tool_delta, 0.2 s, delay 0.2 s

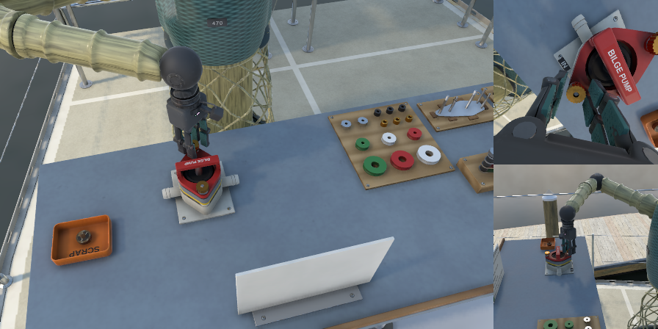R -135 758 667, 0 100 0, -58 0 -82, 37. Base. Camera 879, 0 78 62, 100 0 0

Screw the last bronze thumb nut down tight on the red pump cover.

R500500500500500500463 B500500500
